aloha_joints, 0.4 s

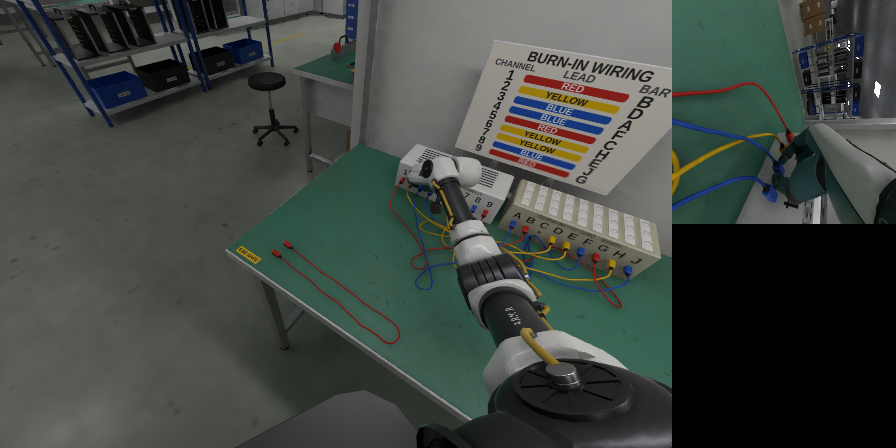R joints 37 39 60 42 -50 -66, 603 -598 873, 31 -52 -80, 86 51 0, 5, tips 16 33 124, 17 62 125, 7 45 62, -10 43 56, -22 42 51. Torso joints 334. Base. Head -25 44. Camera 88 -40 1435, 62 -30 -73, -42 -91 2
[0.646, 0.674, 1.041, 0.741, -0.867, -1.146, 0.06, 0.016, 0.033, 0.124, 0.017, 0.062, 0.125, 0.007, 0.045, 0.062, -0.010, 0.043, 0.056, -0.022, 0.042, 0.051, 0.334, 0.000, 0.000, 0.000, -0.437, 0.769]

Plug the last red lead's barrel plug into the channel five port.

[0.640, 0.686, 1.085, 0.748, -0.925, -1.135, 0.12, 0.015, 0.028, 0.124, 0.015, 0.067, 0.125, 0.007, 0.044, 0.067, -0.010, 0.042, 0.058, -0.022, 0.041, 0.053, 0.334, 0.000, 0.000, 0.000, -0.435, 0.769]
